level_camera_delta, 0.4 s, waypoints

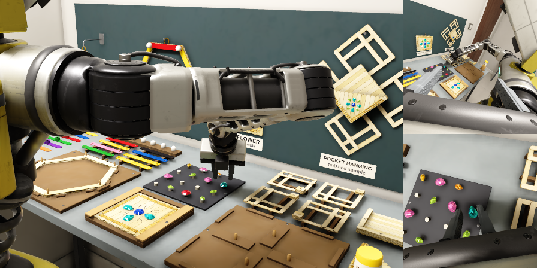R 67 440 972, 6 86 50, 99 1 -12, 30. L -475 54 834, 97 22 -7, -5 -12 -99, 110. Base. Camera 1288, 1 32 95, 100 -2 0

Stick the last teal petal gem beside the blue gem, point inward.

R503518502501500499500 L500500500 B500500500
